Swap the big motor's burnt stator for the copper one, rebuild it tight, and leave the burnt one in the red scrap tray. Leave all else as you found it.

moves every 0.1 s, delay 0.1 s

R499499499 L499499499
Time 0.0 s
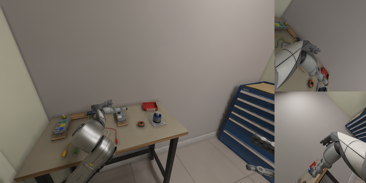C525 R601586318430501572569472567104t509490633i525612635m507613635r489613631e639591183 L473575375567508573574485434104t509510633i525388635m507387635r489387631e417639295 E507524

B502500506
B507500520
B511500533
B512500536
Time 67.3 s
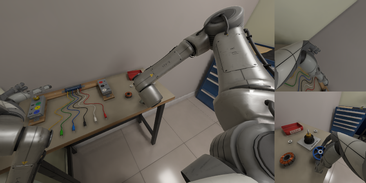C542 R512621374465586537573500569033t514517625i516584626m507548568r489547560e571523356 L397569338515509598598485486104t509510633i525388635m507387635r489387631e396633239 E473541

R500499499500499500500t500500501i500500501
Rt500500501i500501501
Rt500500501i500500502
Ri501500502
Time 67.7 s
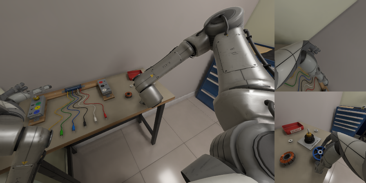C542 R512621374464586536572500570036t513515627i516586628m507548568r489547560e572523356 L397569338515509598598485486104t509510633i525388635m507387635r489387631e396633239 E473541

Rt499495505i501504506m500500501
Ri501506505m500499506r500498505
Rt499497502i500505503r500497507
R500500499t500499500i500501500m500500507r500497507
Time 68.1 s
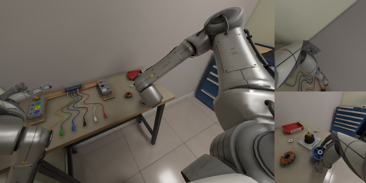C542 R512621374464586536572500570042t512511631i517591633m507548570r489546561e572523356 L397569338515509598598485486104t509510633i525388635m507387635r489387631e396633239 E473541

Rm500500506r500499506
Rm500500505
Rm500500504
Rr500500501
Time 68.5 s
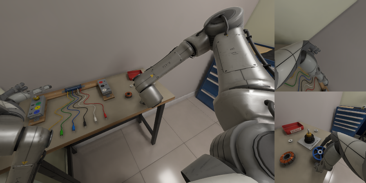C542 R512621374464586536572500570043t512510631i517592633m507547579r489544570e572523356 L397569338515509598598485486104t509510633i525388635m507387635r489387631e396633239 E473541

Rr500500501
hold
R500498500500499500500
R500491500
R501483502t500502498i499499498
R501474509500501500500t501505495i499496495
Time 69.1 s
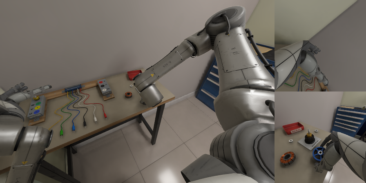C542 R512620374464586536571500571044t512510631i517592633m507547580r489544571e573522355 L397569338515509598598485486104t509510633i525388635m507387635r489387631e396633239 E473541

R502469520500502500500t502508492i500493492
R503472533500503500500t502509493i501491493
R503479542500503500500t502510496i501490496e509490492
R501493541501503500500t499499502i500499500
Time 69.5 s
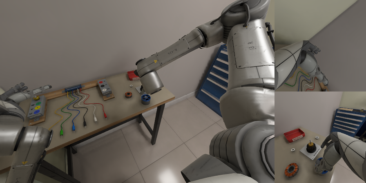C542 R513609383465586537573501568031t514518624i516583625m507547580r489544571e580516351 L397569338515508598598485486104t509510633i525388635m507387635r489387631e396633240 E473541

R498506535501503500500t500503501i501495498m500500497r500500498
R495516524t499495500i500497499m500499500r499500500
R494520514t500501497r500500501
R495518507t500501498r500500501
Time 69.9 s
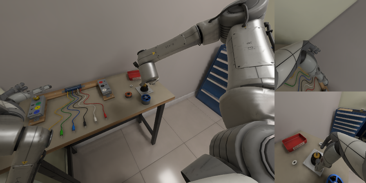C542 R512610399466586538575500566025t515521624i517577623m507547579r489544570e578517352 L397569338515509598598485486104t509510633i525388635m507387635r489387631e396633239 E473541

R497513502t501505499i500498500
R498508500t501507500i500495500m500501500
R499504500t502509500i501495500
Rt502510500i501495500
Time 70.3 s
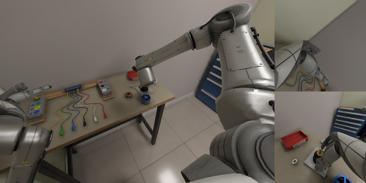C542 R511616401466586538575500566020t515524622i517574623m507547580r489544571e574521354 L397569338515509598598485486104t509510633i525388635m507387635r489387631e396633239 E473541

R500500499t501505500i501496500
Rt500501500i500499500
Rt500504499i500495498m500500499r500500498
Rt500510497i501490496m500500496r500500497
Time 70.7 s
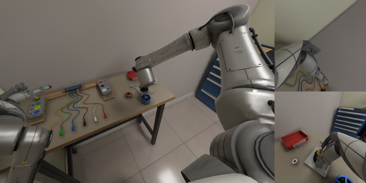C542 R511617401466586539575500566012t516531622i518570624m507547580r489544571e574522354 L397569338515509598598485486104t509510633i525388635m507387635r489387631e396633239 E473541

Rt501512496i502487495r500500497
Rt500511496i502488495m500500497r500500497
Rt501512496i502487495m500500497r500500497
Rt501512496m500500497r500500497
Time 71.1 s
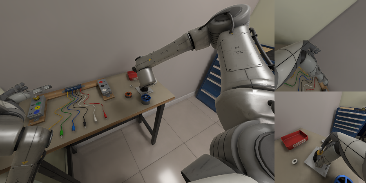C542 R511617401466586538575500566009t517533622i518569623m507547576r489544568e574522354 L397569338515509598598485486104t509510633i525388635m507387635r489387631e396633239 E473541

Rt501512497i502488495m500500497r500501497
R499498498t501512497m500500497r500501497
Rt501511497m500500497r500501497
Rt500511497i502488496m500500497r500501497
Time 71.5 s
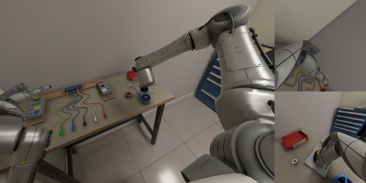C542 R511617401466586538575500566009t517533622i518569623m507547572r489545563e574522354 L397569338515509598598485486104t509510633i525388635m507387635r489387631e396633239 E473541

Rt500510497i502489496m500500497
Rt500509497i502490496m500501498r500501498
Rt500508497m500501498r500501499
R499495498t500507498i501491497
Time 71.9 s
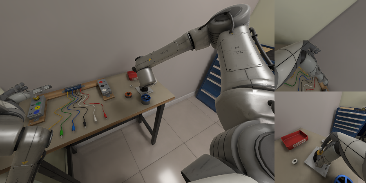C542 R511617401466586538575500566009t517533622i518569624m507548568r489546560e574522354 L397569338515509598598485486104t509510633i525388635m507387635r489387631e396633239 E473541

R499488498t500507498
R499480498t500507498
R500472498t500507498e504485493
R502471498t500506498
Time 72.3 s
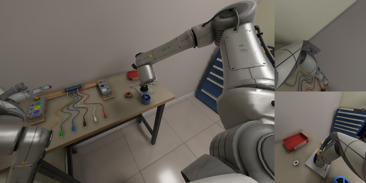C542 R511611401466586538575500566010t517533622i518569624m507548567r489546560e575519353 L397569337515509598598485486104t509510633i525388635m507387635r489387631e396633239 E473541

R504475498500501499500t500506498i502492496
R511486499500503500500t500506499
R520501499500504500500t500507498i501492497
R530513498500506500500t500510497i501491496
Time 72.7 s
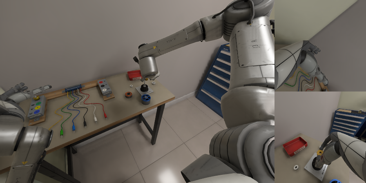C542 R514604401467586539577500564010t517532622i519568623m507548567r489546560e580514350 L397569338515509598598485486104t509510633i525388635m507387635r489387631e396633240 E473541

R537520497500508500500t500511497
R538525497500508500500t500510497
R534528497500507500500t500510497i501490496
R525528498500505499500t500510497i502490496e503512503
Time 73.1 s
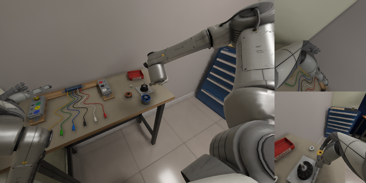C542 R530614401472586542584501555010t517532622i518568623m507548567r489546560e587519348 L397569338515509598598485486104t509510633i525388635m507387635r489387631e396633239 E473541

R514526498t500510497e493513507
R505521498500501500500t500510497e492511507
R501514498t500510497
R501508498t500510497
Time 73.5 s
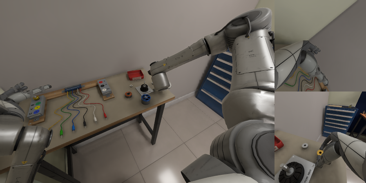C542 R535624400473586543585501552010t517532622i519568623m507548567r489546560e587523350 L397569338515509598598485486104t509510633i525388635m507387635r489387631e396633240 E473541

R500504499t500510497
R499502499t500505499i501495499
Rt500500501i500499500
Rt500499500i500501500
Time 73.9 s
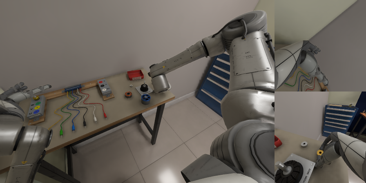C542 R535627400473586543585501552011t517532622i519569624m507548567r489546560e586525351 L397569338515509598598485486104t509510633i525388635m507387635r489387631e395633240 E473541

R500499499501499500500
Rt500499499i500501499
R500499498500500500500
Rt499495500i499505500m500500501
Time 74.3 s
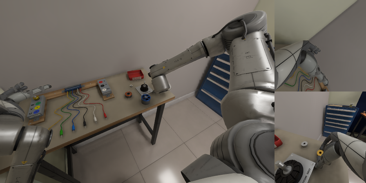C542 R536627401473586544585500553013t516530622i518570623m507548567r489546560e587525351 L397569338515509598598485486104t509510633i525388635m507387635r489387631e395633240 E473541

Rt499495500i499505500m500499506r500498505
Rm500498508r500499506
Rm500498508r500499507
Rm500500506r500499506
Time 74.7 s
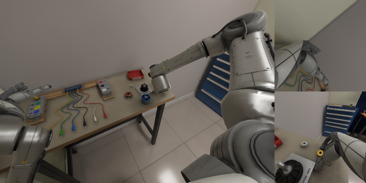C542 R536627400473586543585500552020t516525622i517575623m507547574r489545565e587525351 L397569338515509598598485486104t509510633i525388635m507387635r489387631e395633240 E473541

R500498499500499500500m500501504r500499505
R500493499r500499503
R499486499t500499500i500502500m500500502
R491477498500498500500t499496500i499505500
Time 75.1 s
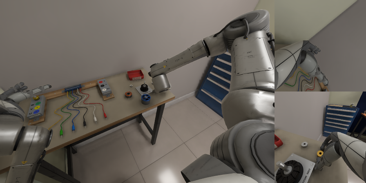C542 R536626400473586543585500553020t516525622i517576623m507547579r489544571e587525350 L397569338515509598598485486104t509510633i525388635m507387635r489387631e395633240 E473541

R482469496500496500500t499492502i499508502
R471468495500494499500t498491504i499509505
R462472494500492499500e481486504
R461485497500492500500e475491508
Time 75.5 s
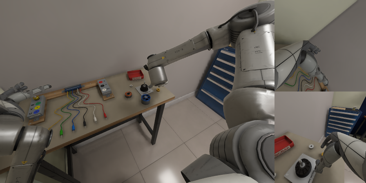C542 R526613399470586541581500559033t514517625i516586627m507547580r489543571e587519348 L397569338515509599598485486104t509510633i525388635m507387635r489387631e395633240 E473541

R466498500501494501500
R475511503500496500500t500499501
R484519505500498500500
R491519505
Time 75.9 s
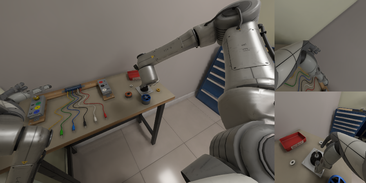C542 R513614400467586538576500565036t513515627i516587628m507547580r489543571e577518352 L397569338515509598598485486104t509510633i525388635m507387635r489387631e396633240 E473541

R496514503t500501499i500500499
R498509501t501504495i500496496
R499505500t502508496i501493496
R499502500t502509497i501491497
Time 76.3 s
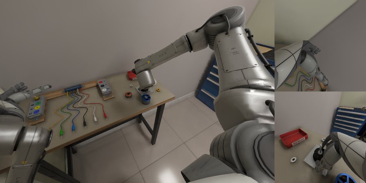C542 R511620401467586539576500565032t514518624i516584625m507547580r489543571e572523355 L397569337515509598598485486104t509510633i525388635m507387635r489387631e396633240 E473541

Rt502508499i500501500
Rt500501502i500501500
Rt499507502i501488497m500500498r500500498
Rt501519498i504475491m500500496r500500497
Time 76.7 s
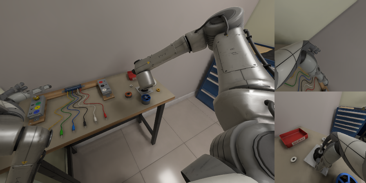C542 R510621401467586539576500565026t515523624i517583624m507547580r489543571e572523356 L397569338515509598598485486104t509510633i525388635m507387635r489387631e396633240 E473541

Rt501527492i505470487r500500497
Rt501527492i505472488m500500497r500500497
Rt502528488i505471487m500500497r500500497
Rt502525490i505474489m500500497r500500497
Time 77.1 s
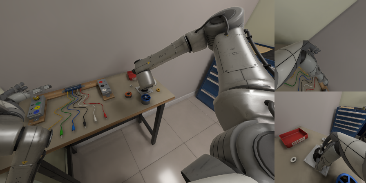C542 R511621401467586538576500565024t515523624i517579623m507547576r489543568e572523355 L397569338515509598598485486104t509510633i525388635m507387635r489387631e396633240 E473541

Rt501521492i504477491m500500497r500501497
Rt501518494i504479492m500500497r500501497
R500493498t501519494m500500497r500501497
R499486498t501520494i504477492m500500497r500501497
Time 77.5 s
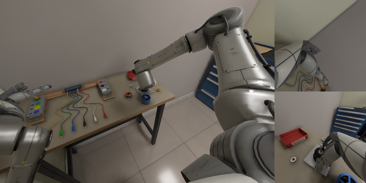C542 R511621401467586539576500565024t515523623i517579623m507547572r489544563e572523355 L397569337515509598598485486104t509510633i525388635m507387635r489387631e396633239 E473541

R499477498t501521493i504476491m500501497
R499471498t501522493r500501499
R500465497t501521493m500501498r500501499
R500467497t501521494i503477491m500501499e506484492
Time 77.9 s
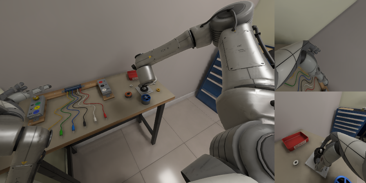C542 R510612401466586539576500566024t515523622i518579624m507548568r489546561e574520353 L397569337515509598598485486104t509510633i525388635m507387635r489387631e396633239 E473541

R500476501t501521494e503487494
R498479505t501521494
R495484513500499500500t501521494
R492493522t501522494
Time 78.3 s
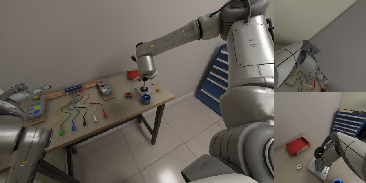C542 R510602403466586539575500566025t515523622i518579624m507549568r489546560e577514350 L397569338515509598598485486104t509510633i525388635m507387635r489387631e396633239 E473541

R488502532500498500500t501522494
R485507541t501522494
R483509546501498500500t501522494
R482510547501498500500t501522494e471517513
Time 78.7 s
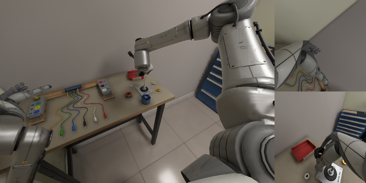C542 R504604419466586537574500567025t515523622i518579624m507549568r489546560e572516353 L397569338515509598598485486104t509510633i525388635m507387635r489387631e396633240 E473541

R483510546501498500500t501522494e470518512
R484509545501497500500t501522494e471522512
R486507538t502522494e475522510
R489506529501499501500t502522494e480519507
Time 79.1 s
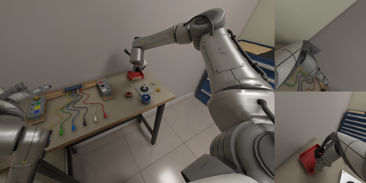C542 R497608439465587536571500570025t515523622i518579624m507549568r489546560e560524358 L397569337515509599598485487104t509510633i525388635m507387635r489387631e396633240 E473541

R493503520t502522494e484515505
R495501513t502522494
R497500506501499500500t502522494
Rt502522494
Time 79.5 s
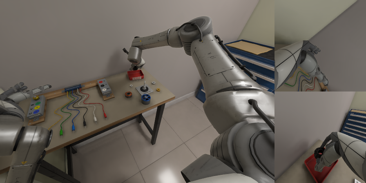C542 R493610448464586535571500571025t515523622i518579624m507549568r489546560e554530360 L397569337515509598598485486104t509510633i525388635m507387635r489387631e396633240 E473541

Rt502522494
Rt502522494
Rt502522494
R501501498500499500500t502522494
R501505497500497500500t502522494
